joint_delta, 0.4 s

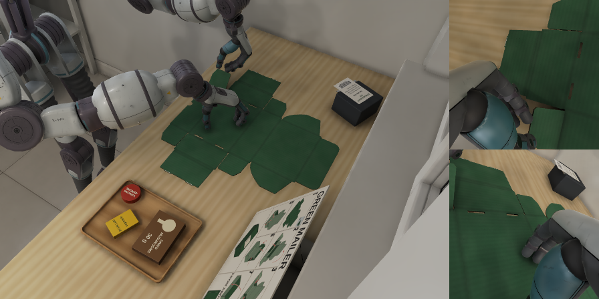R joints 34 19 -48 93 25 -61 8, 627 54 22, 3 -2 -100, 77 63 1, 82, tips 20 5 153, 29 107 154, 6 108 154. L joints 23 23 -14 103 19 -113 53, 544 259 79, -47 -25 -85, -65 -56 52, 17, tips 21 -38 153, 30 -72 153, 6 -79 154. Torso joints 566. Base. Camera 945 -738 928, -23 59 -78, 92 39 2

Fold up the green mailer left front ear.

R494500497486493523494497t502504500i502501501m500500501 L513489494508500482506502t500500500i500495501m500500500 T498
